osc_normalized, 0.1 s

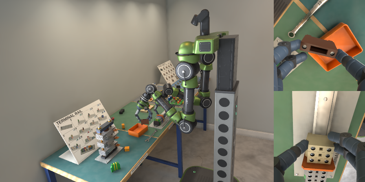R 381 4 53, -2 0 -100, -98 -21 2, 35, tips 0 -26 145, 12 22 146, -12 30 146. L 405 250 122, 0 0 -100, 77 64 0, 48, tips 0 33 145, 12 -36 147, -12 -28 146. Base. Camera -293 1404 779, 51 -80 -31, -86 -51 -10

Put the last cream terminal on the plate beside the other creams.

[-0.006, -0.002, 0.020, 0.000, 0.000, 0.000, 0.24, 0.000, -0.009, 0.002, 0.000, 0.000, 0.000, 0.000, 0.000, 0.000, 0.002, 0.000, -0.001, 0.000, 0.000, 0.000, 0.47, 0.000, 0.000, 0.000, 0.000, 0.000, 0.000, 0.000, 0.000, 0.000, 0.000, 0.000, 0.000]
